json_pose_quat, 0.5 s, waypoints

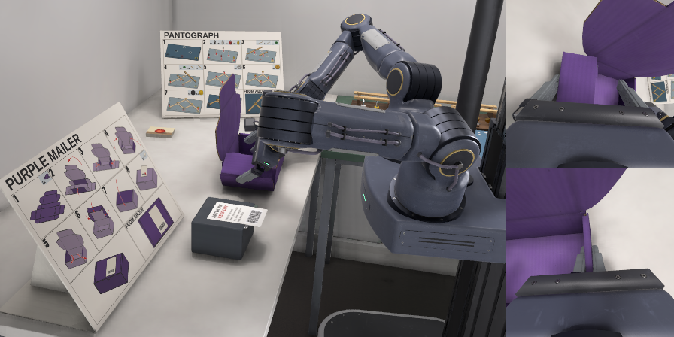R 467 -268 23, 63 -5 -78, -7 -100 0, 9. L 473 -60 80, 59 -48 -65, -4 -82 56, 108. Base. Camera 332 1276 677, 8 -90 -42, -99 -11 4
{"right": {"position": [0.467, -0.268, 0.023], "rotation": [0.013, 0.942, -0.034, 0.335], "gripper": 0.009}, "left": {"position": [0.473, -0.060, 0.080], "rotation": [0.287, 0.905, 0.072, 0.306], "gripper": 0.108}, "base": [0.000, 0.000, 0.000]}

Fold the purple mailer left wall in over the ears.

{"right": {"position": [0.469, -0.267, 0.018], "rotation": [0.011, 0.936, -0.033, 0.349], "gripper": 0.005}, "left": {"position": [0.473, -0.063, 0.081], "rotation": [0.290, 0.903, 0.075, 0.308], "gripper": 0.068}}
